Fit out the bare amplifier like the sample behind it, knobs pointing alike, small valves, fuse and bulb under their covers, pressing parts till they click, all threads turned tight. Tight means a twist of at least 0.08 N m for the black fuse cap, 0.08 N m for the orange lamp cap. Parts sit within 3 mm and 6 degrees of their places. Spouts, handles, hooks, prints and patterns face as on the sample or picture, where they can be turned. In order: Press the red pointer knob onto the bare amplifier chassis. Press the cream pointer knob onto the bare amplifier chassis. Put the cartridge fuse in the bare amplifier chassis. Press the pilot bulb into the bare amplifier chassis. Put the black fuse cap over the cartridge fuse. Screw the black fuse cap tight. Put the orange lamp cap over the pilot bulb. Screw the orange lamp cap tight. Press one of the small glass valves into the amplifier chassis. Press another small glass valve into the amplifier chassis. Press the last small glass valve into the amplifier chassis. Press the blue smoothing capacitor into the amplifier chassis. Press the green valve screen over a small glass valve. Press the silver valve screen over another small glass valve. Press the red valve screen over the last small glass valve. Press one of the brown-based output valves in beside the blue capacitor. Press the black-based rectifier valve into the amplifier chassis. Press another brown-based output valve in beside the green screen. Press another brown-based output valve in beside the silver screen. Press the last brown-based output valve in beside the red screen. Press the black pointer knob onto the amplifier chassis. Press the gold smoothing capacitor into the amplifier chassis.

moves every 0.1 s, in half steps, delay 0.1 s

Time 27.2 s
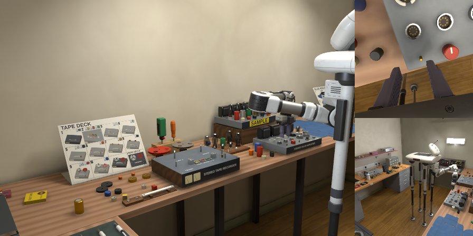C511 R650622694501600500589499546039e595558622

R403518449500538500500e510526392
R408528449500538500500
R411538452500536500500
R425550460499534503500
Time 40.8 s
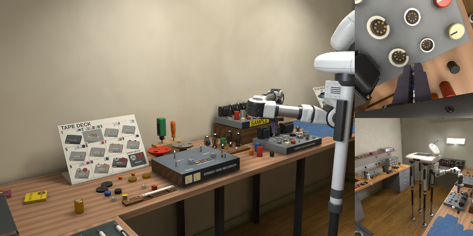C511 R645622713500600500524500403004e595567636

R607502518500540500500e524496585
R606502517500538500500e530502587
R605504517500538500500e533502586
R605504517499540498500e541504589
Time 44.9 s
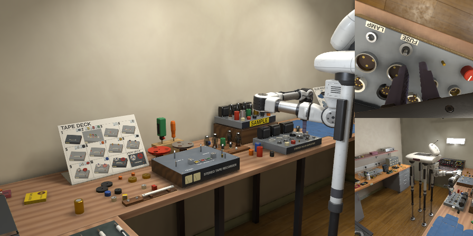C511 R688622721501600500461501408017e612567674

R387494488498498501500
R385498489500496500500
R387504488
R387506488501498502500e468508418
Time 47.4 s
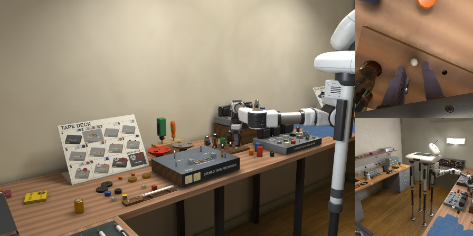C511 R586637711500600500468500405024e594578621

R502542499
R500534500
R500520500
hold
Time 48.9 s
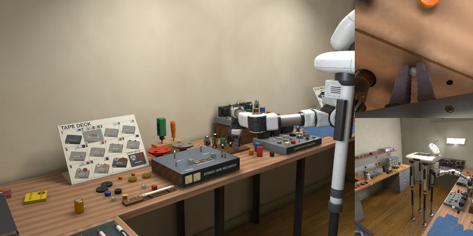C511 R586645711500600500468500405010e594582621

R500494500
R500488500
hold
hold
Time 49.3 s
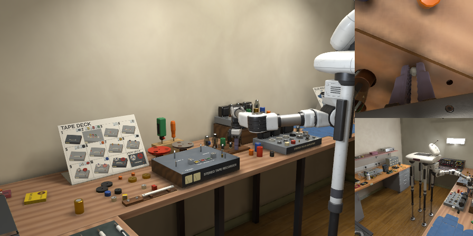C511 R586645711500600500468500405010e594582621

R500488500500454500500e500492500
R500488500500408500500e500494500
R500488500500380500500e500496500
R500488500500378500500
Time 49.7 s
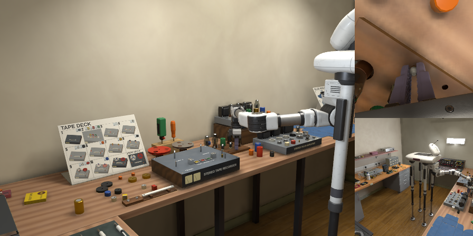C511 R586644711500600500496500400010e594582621

R500488500500378500500e500502500
R500488500500378500500e500500500
R500488500500378500500e500500500
R500488500500378500500
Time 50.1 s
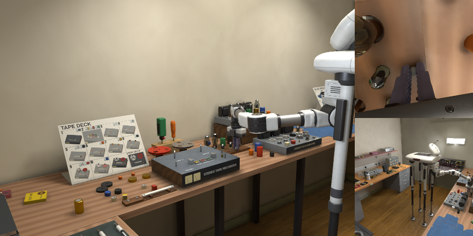C511 R586644711501600500571499430010e594583621

R500488500500376500500e500500500
R500490500500376500500e500500500
R502490499500378500500
R502490499500378500500e500502500
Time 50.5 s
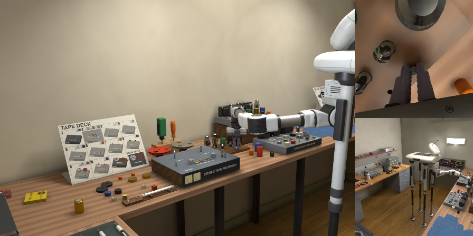C511 R586644711501600500600499506010e594584621

R501490497500378500500
R501490497500378500500
R502490499500378500500e501508502
R502490499500378500500e501506502
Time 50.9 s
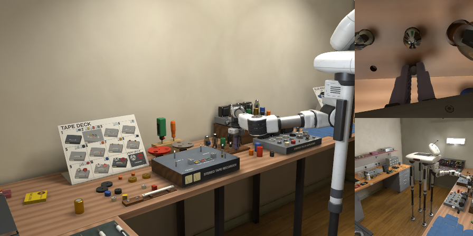C511 R586643711500600500563500578010e594586621

R502490499500376500500e501506502
R502490499500384500500e501506502
R500490500500424500500e500500500
R500492500500468500500
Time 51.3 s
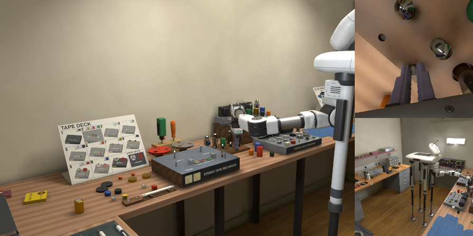C511 R586643711500600500486500599010e594588621

hold
hold
R502490499
R502488499502508499500
R502488499500546500500
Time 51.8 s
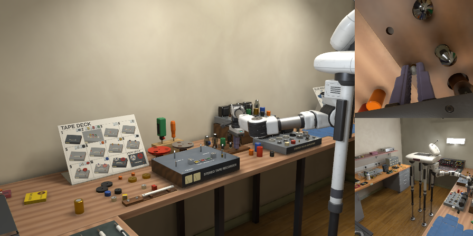C511 R586643711500600500472500596010e594588621

R500488500500590500500e498484501
R500488500500616500500e498482501
R500488500500622500500e498484496
R500488500500622500500e498484496
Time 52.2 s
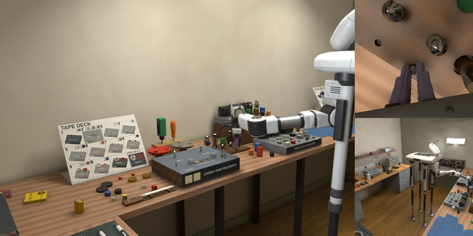C511 R586643711500600500521500598010e594586621

R502488499500622500500e498484501
R502488499500622500500e499488498
R502488499501622502500e499488498
R500488500500622500500e499486498
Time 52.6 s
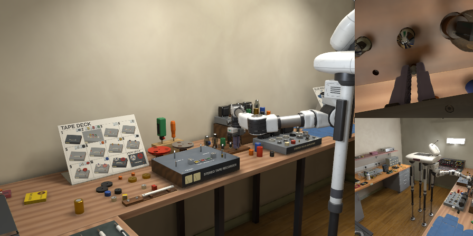C511 R586643711501600500586500551010e594584621

R500488500500622500500e499488503
R500488500500624500500e499490498
R502488499501624502500e499490498
R502488499500622500500e499488498
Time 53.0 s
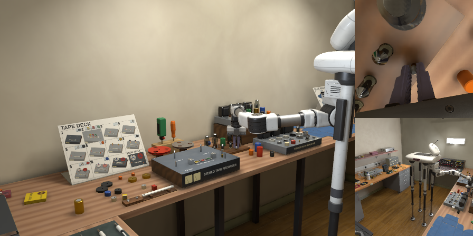C511 R586642711500600500595499470010e594583621

R500490500500622500500e499486498
R500490500500622500500e499486498
R500490500500624500500e500492500
R500490500500622500500e500494500
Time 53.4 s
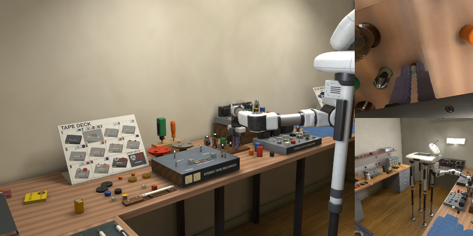C511 R586642711500600500542500409010e594581621

R500490500500616500500e499488498
R500490500503576501500
R500490500503534501500
hold
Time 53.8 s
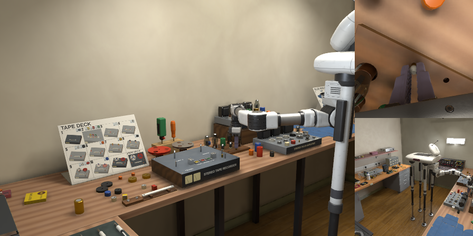C511 R586642711500600500471500404010e594580621

R500490500500502500500
hold
hold
R500490500500454500500
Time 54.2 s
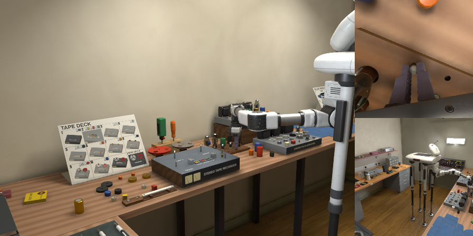C511 R586642711501600500468500405010e594580621

R500490500500410500500
R500490500500384500500e501502502
R502490499500384500500e500494500
R502490499500384500500e500496500
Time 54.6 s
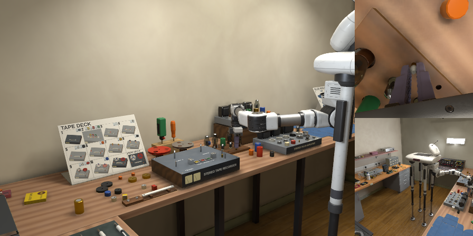C511 R586642711501600500515500401010e594581621

R502490499500384500500e500504500
R500490500500382500500e500500500
R500490500500382500500
R500490500500382500500
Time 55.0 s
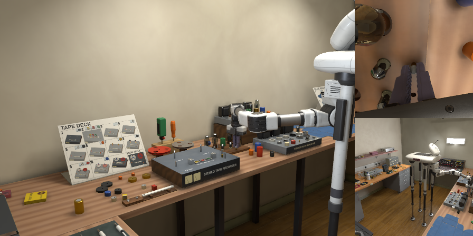C511 R586641711501600500581500441010e594581621

R502490499500382500500e500502500
R502490499500382500500e500498500
R501498497500384500500e500502500
R500504500499384498500
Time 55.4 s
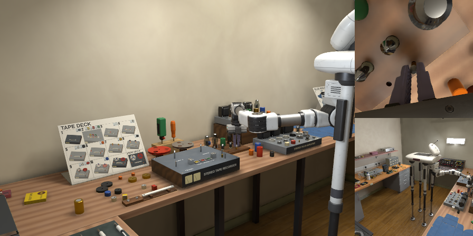C511 R586639711500600500598500518010e594582621

R500502500500384500500e501510502
R500498500500384500500
R499498498500384500500e500502500
R500500500500384500500
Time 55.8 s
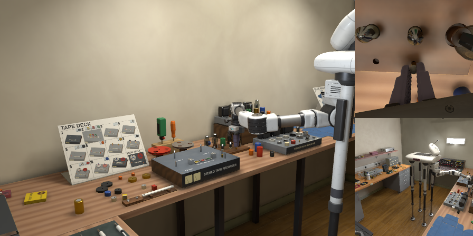C511 R586640711500600500557500582010e594584621

R500500500500392500500
R502500499500428500500
hold
hold
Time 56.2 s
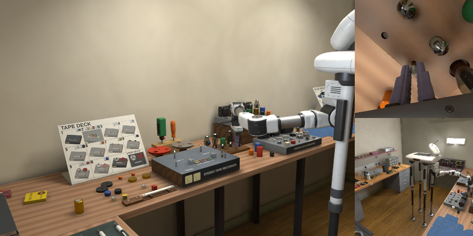C511 R586640711500600500491500600010e594586622

hold
R500480500e498482501
R504462500500502500500
R526448505502512499500
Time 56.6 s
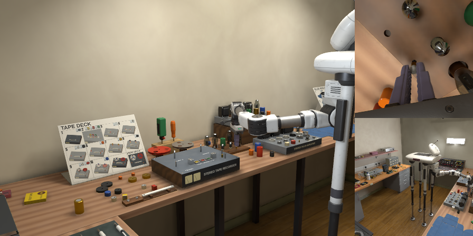C511 R586637711500600500489500599010e594585621

R551448509500526500500
R577456514500534500500
R593466516500538500500e499480520
R602478516499540498500
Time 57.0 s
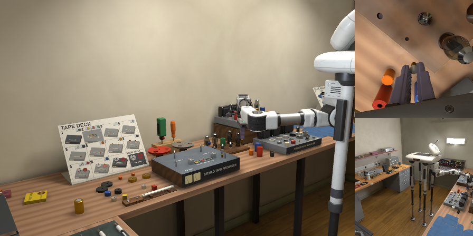C511 R597628713500600500506500600010e594580623

R605482517499540498500
R605486517499540498500
R605490517500538500500e503494540
R605492517500540500500e505490548
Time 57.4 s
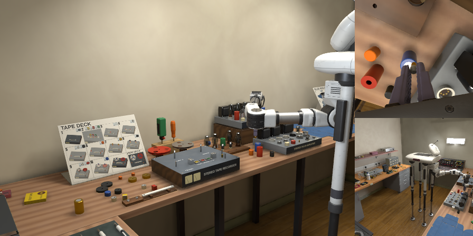C511 R618624716500600500533500594010e594579629

R606494517500540500500
R606496517499540498500
R605494517499538498500
R605498517499538498500
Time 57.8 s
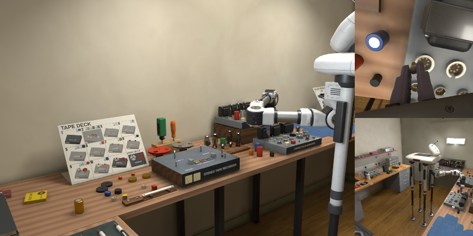C511 R639623719500600500557500582010e596578639

R605498517500538500500e523494571
R605500517500540500500e526492574
R605500517500540500500e529488577
R606504517499540498500
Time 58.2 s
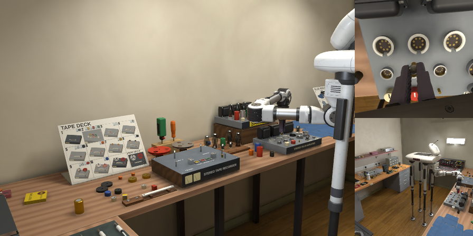C511 R660623723500600500577500564010e600576654

R605500517500538500500
R605502517502538499500
R605504517502540499500
R605506517499540498500e558496578
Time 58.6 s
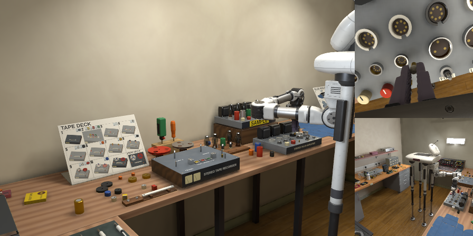C511 R680623726500600500591500541010e608576670

R605506517500538500500
R599508515500536500500
R590508515500534500500
R570510512499528498500
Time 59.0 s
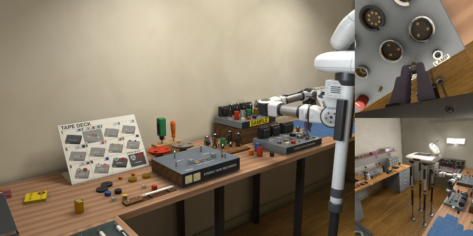C511 R701625729500600499599500515010e621576685

R550510510501520497500
R526508505502510499500
hold
hold
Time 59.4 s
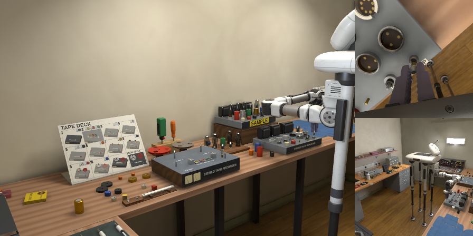C511 R710626730500600500600500503010e628577691

hold
R500508500
R500518500e500500500
R500522500
R500518500
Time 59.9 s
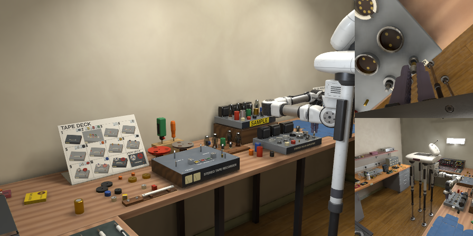C511 R710628730500600500600500503010e628578692

R500516500
R500520500
R498522501
R500524500
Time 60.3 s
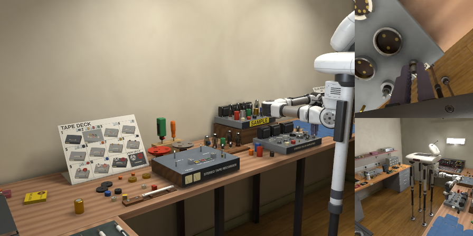C511 R710631730500600500600500503010e628579691

R500526500
R500524500
hold
hold
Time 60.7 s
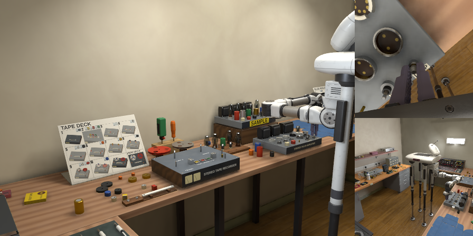C511 R709632730500600500600500503010e628579691

R500512500
R500500500
R500498500
hold
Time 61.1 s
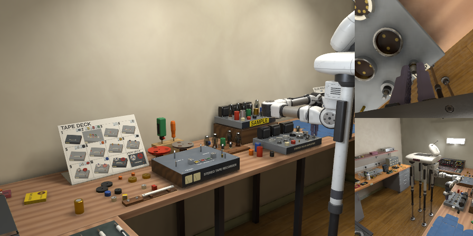C511 R709632730500600500600500503010e628579691

hold
R500498500500500500511
hold
hold
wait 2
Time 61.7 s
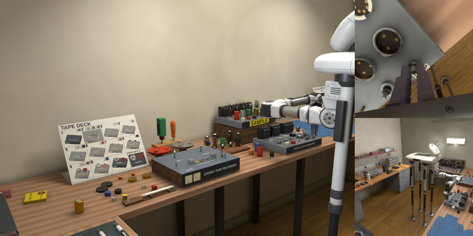C511 R709632730501600500600499503017e628580691

hold
R500500500
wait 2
R497480499500496500500
R492460497500492500517
R472444485500482500500
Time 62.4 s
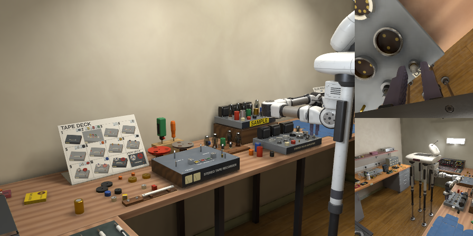C511 R709630730500600500600500504021e628579691

R448442469500472500500e459466463
R423452456500466500500
R407468448500462500500
R398484442500462500500e420494405
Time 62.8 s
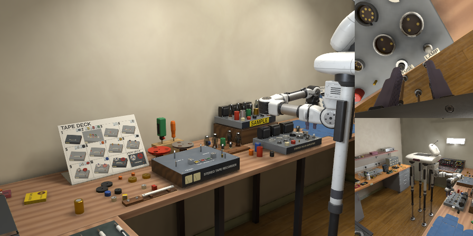C511 R700619725500600500598500521038e621573685

R396494441498460501500e423470393
R398504441498460501500e428470385
R398510441498460501500e434486378
R398516441500462500500e448508379
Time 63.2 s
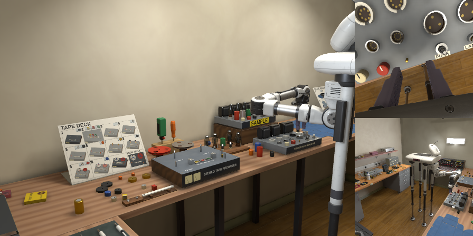C511 R680617714500600500588500547038e605569664

R396520441500462500500e457516375
R398524442498462501500e462520371
R398528442498462501500e476518374
R401534444498462501500
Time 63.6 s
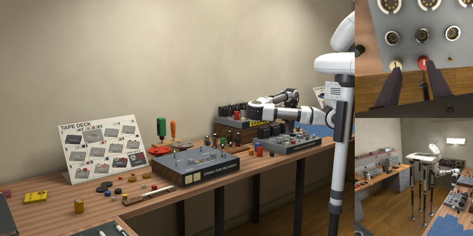C511 R659621702501600500573499568038e596572639

R404540445500462500500
R412544450500462500500
R423550456500466500500
R444550469498472501500e508520436
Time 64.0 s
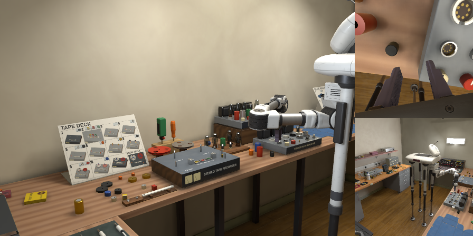C511 R641629692501600501553499585038e594578614

R466544481498480501500
R486528493501490502500
hold
hold
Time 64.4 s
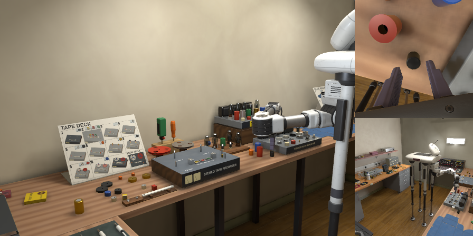C511 R633637687501600500539499592038e595582605

hold
hold
R502520499
R502540499
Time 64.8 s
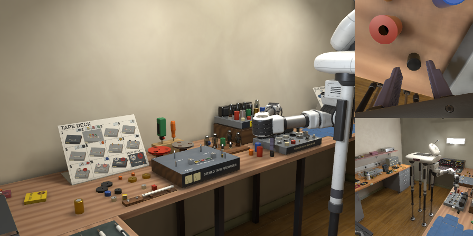C511 R632637687500600501539499592038e595582605

R500548500
R498538501
R500522500
hold
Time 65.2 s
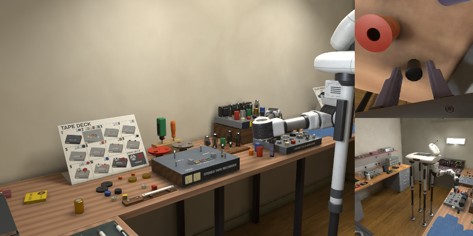C511 R633646687501600501540499592038e596586604

hold
hold
R500500500500500500462
hold
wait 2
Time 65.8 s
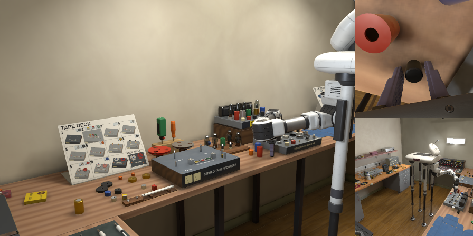C511 R633646687500600501540499592025e596587604

hold
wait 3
R501480502500498500500
R503460503e495476504
R514436507500494500500e494460522
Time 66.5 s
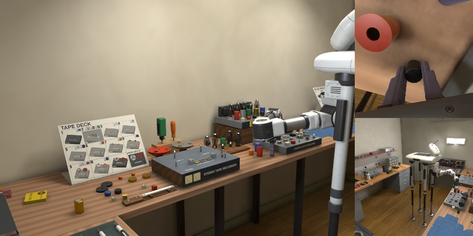C511 R633644687501600501539499592023e596586604

R528424515500492500500
R551420529500490500500
R570428538499492498500
R586444547499490498500
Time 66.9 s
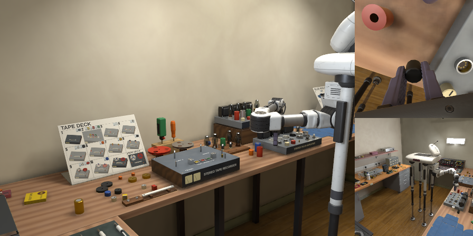C511 R640629691500600501534499594023e594579611

R592458551500490500500
R598474553500490500500e511470621
R598482555500490500500e520470622
R601490556500490500500e530478624
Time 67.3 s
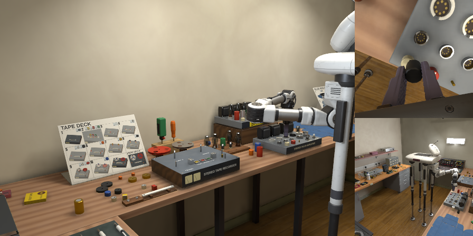C511 R658621701500600500527500596023e595572634

R601496556500490500500e540482622
R601500556502490499500e548484616
R598504555502490499500
R595508552502490499500
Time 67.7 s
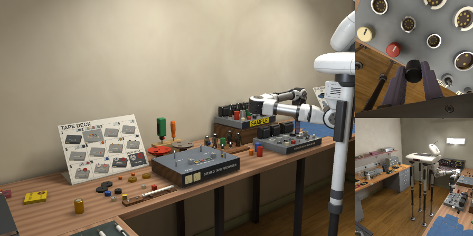C511 R678621712500600500520500598023e602568658

R585510549500492500500
R568508539500494500500
R550506527502496499500
R527504513
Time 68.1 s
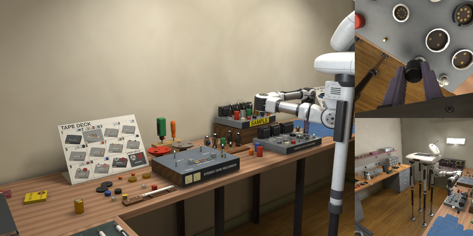C511 R694623721499600499515501599023e614567677

hold
hold
hold
R500512500
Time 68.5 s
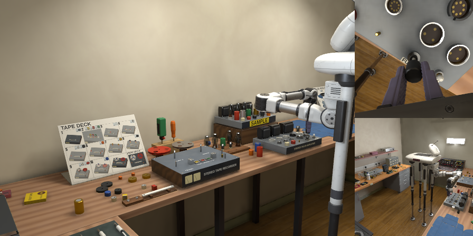C511 R696623722500600500514500599023e616568679

R498524501e500506500
R498530501e497510499
R498528501e497510499
R500524500499500498500e500510500
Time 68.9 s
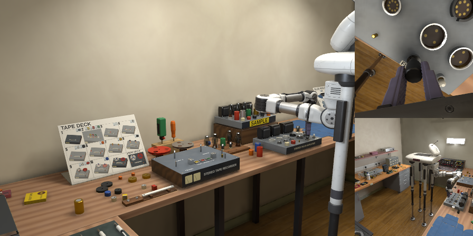C511 R696627722500600500515500599023e616569679

R500522500e500510500
R500516500
R500512500
R500508500
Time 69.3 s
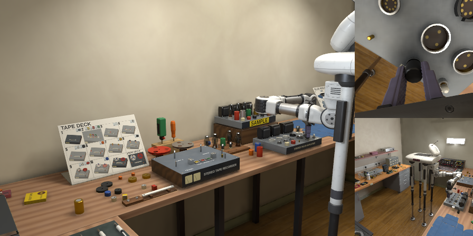C511 R696631722500600500515500599023e616571679

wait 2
R500506500500498500504
R500504500500506500500
R500504500500544500500
R500504500500584500500
